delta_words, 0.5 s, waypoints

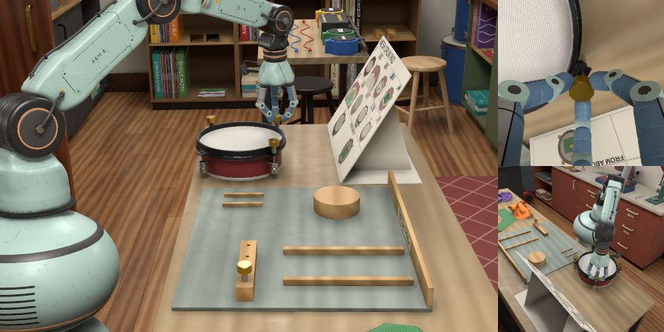R 56 581 1755, 1 100 2, 83 -2 55, 20, tips 0 -17 146, 16 9 146, -15 11 146. Base. Camera 1538, -1 38 93, 100 3 0

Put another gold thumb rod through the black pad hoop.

R left 1 up 1 near 2 tipaway 1 cw 61 tipleft 1 close 15t500510495i483492491m512488493 B500500500
